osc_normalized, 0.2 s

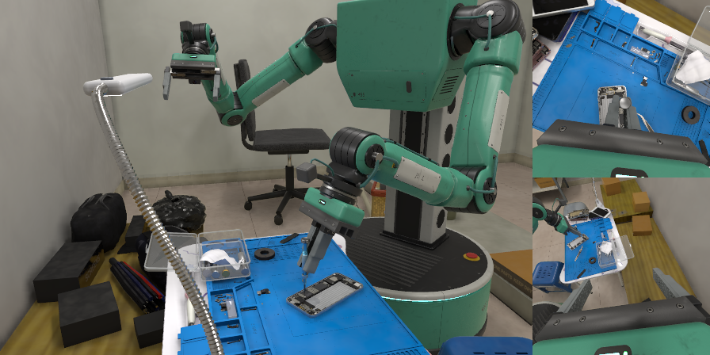R 594 -278 329, 54 50 -68, 73 -68 8, 110. L 706 182 72, 43 -16 -89, -34 -94 0, 9. Camera 1198 578 410, -68 -68 -28, -70 71 -3

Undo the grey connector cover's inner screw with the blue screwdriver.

[0.000, 0.000, 0.000, 0.000, 0.000, 0.000, -1.00, 0.005, 0.006, 0.025, 0.000, 0.000, 0.000, 0.99]
